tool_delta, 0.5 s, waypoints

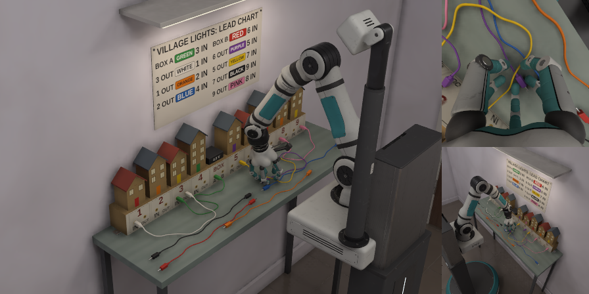R 195 1347 2106, 24 95 21, -72 32 -62, 40, tips 0 -29 147, 27 -9 147, 16 23 147, -17 23 147, -27 -9 146. Base. Camera 2229, 1 50 86, 100 -1 0

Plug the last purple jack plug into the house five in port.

R500492504500500500482t500510500i490503500m494492500r506491500l510503500 B500500500
